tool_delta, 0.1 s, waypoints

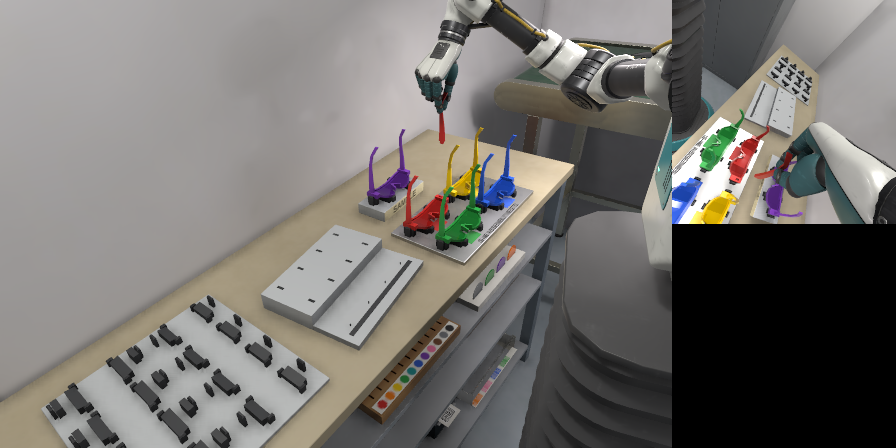R 205 413 1046, 4 100 5, -73 7 -68, 0, tips 15 38 124, 16 52 126, 6 45 62, -10 42 56, -22 42 51. Base. Camera 697, -5 56 82, 100 9 0

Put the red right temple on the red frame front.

R500503550t501508497i501491497m500499500r500500500l501500500 B500499499
